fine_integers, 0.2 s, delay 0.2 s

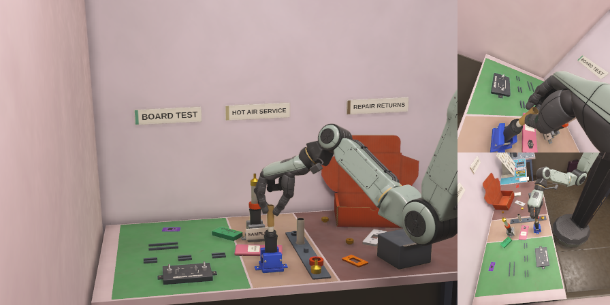R 660 138 180, 17 13 -98, 77 61 22, 11, tips 20 39 149, 31 67 150, 7 71 150, -13 52 67. Camera -679 993 733, 85 -46 -24, -48 -88 -2
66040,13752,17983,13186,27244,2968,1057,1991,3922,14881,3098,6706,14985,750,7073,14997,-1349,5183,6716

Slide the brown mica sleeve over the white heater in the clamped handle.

66033,13748,16188,13195,27218,2980,0,1991,4122,14881,3098,6606,14985,750,6973,14997,-1347,5187,6708
